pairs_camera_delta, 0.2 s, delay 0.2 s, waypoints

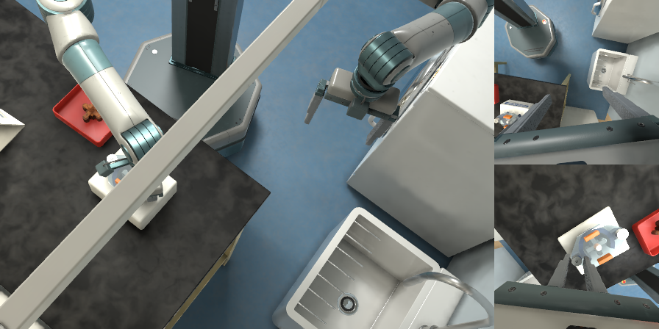R -228 57 1202, -13 38 92, -22 -91 34, 33. L 198 -79 1094, -13 38 91, 94 33 0, 128. Camera 1282, 13 -38 -92

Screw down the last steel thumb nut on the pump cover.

R: position x=+1 y=+0 z=+0 rotation rx=+7.6 ry=-22.6 rz=-54.8 | L: position x=+0 y=+0 z=+0 rotation rx=+0.4 ry=+0.1 rz=+0.0
